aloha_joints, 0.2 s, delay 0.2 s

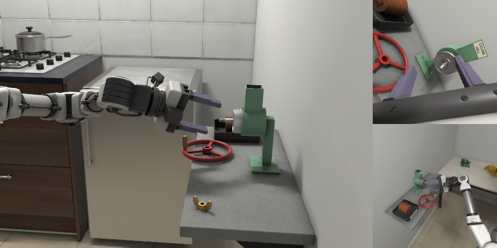R joints -73 71 79 133 -15 -83 42, 788 122 120, 90 30 -31, 37 -20 91, 70. Torso joints 596. Base. Camera 811 -800 421, -8 94 -33, 100 9 1
[-1.283, 1.244, 1.385, 2.325, -0.263, -1.446, 0.730, 0.64, 0.596, 0.000, 0.000, 0.000]

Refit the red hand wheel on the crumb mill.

[-1.358, 1.355, 1.298, 2.297, -0.676, -1.362, 0.992, 0.64, 0.596, 0.000, 0.000, 0.000]
